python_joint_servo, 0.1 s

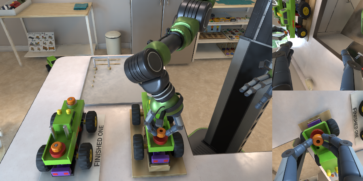R joints -18 47 44 37 -102 77, 657 32 1091, 2 -3 -100, 58 -81 4, 21, tips 0 -20 144, 12 18 146, -12 18 146. L joints -21 -41 145 0 -100 1, 298 142 1100, 65 -24 -72, -68 25 -69, 126, tips 0 75 145, 12 -74 147, -12 -74 147. Torso joints 831. Base. Camera 965 287 1567, -49 -61 -63, -78 63 0
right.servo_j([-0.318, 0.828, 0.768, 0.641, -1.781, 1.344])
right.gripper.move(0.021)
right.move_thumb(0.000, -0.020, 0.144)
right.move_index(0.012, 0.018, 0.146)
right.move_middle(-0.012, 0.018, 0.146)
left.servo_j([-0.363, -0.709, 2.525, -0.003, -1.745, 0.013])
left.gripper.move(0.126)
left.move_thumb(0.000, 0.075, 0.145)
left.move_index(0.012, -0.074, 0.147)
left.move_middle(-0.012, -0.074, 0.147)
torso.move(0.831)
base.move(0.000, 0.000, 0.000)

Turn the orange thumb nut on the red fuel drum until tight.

right.servo_j([-0.313, 0.716, 0.973, 0.661, -1.596, 1.726])
right.gripper.move(0.006)
right.move_thumb(0.000, -0.012, 0.142)
right.move_index(0.012, 0.010, 0.143)
right.move_middle(-0.012, 0.010, 0.144)
